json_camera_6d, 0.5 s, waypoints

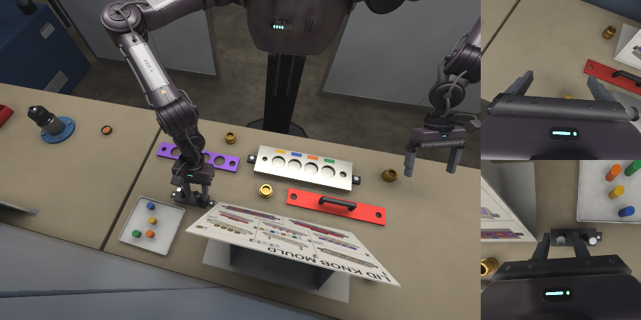R -136 109 745, -2 76 65, -98 -13 12, 44. L 534 29 673, 8 94 34, -100 8 0, 110. Base. Camera 767, -4 -47 -88
{"right": {"position": [-0.136, 0.109, 0.745], "rotation": [-0.178, 0.633, -0.754, -0.984, -0.131, 0.123], "gripper": 0.044}, "left": {"position": [0.534, 0.029, 0.673], "rotation": [0.024, 0.341, -0.940, -0.997, 0.083, 0.005], "gripper": 0.110}, "base": [0.000, 0.000, 0.000]}

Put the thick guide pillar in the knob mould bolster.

{"right": {"position": [-0.136, 0.109, 0.746], "rotation": [-0.179, 0.632, -0.754, -0.984, -0.132, 0.123], "gripper": 0.012}, "left": {"position": [0.534, 0.029, 0.673], "rotation": [0.024, 0.341, -0.940, -0.997, 0.083, 0.005], "gripper": 0.110}, "base": [0.000, 0.000, 0.000]}
